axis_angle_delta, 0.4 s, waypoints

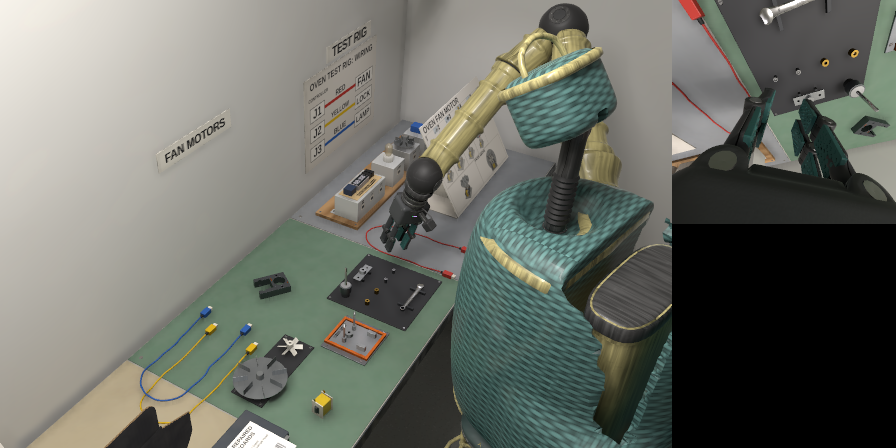R 543 -159 126, 29 5 -96, 33 93 15, 34. Base. Camera -414 1018 1276, 57 -57 -59, -70 -71 1

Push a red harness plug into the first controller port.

position: -4.8 -6.9 -4.4; rotation: -0.25 0.43 0.87 27.7
base: 0.0 0.0 0.1
